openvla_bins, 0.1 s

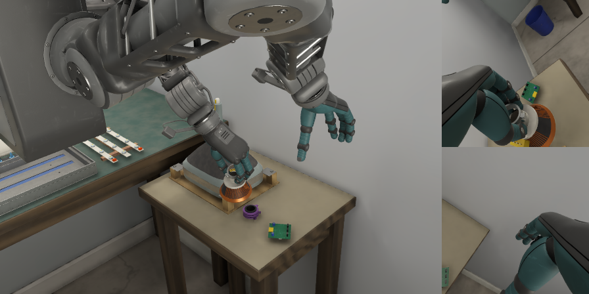R 198 -5 860, 6 88 48, 74 -36 57, 96, tips 15 -12 123, 21 106 124, 4 106 125, -13 107 122. L 30 67 1040, 16 68 72, -80 -33 50, 20, tips 15 -28 124, 23 -63 124, 5 -64 125, -10 -43 56. Base. Camera 714, -6 -88 -48

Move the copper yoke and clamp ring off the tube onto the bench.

128 128 128 128 128 128 255 128 128 128 128 128 128 128 128 128 128 128 128 129 137 128 131 140 133 15 128 128 128 128 128 128 128 128 128 128 128 128 128 128 128
